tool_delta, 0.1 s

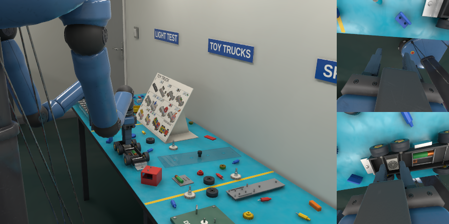R -184 612 1457, 1 100 0, 41 0 -91, 34. L -356 577 1553, 0 100 0, 33 0 -94, 52. Base. Camera 668, 0 31 95, 100 -1 0

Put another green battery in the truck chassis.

R509521478501504504500 L500500500 B500500500
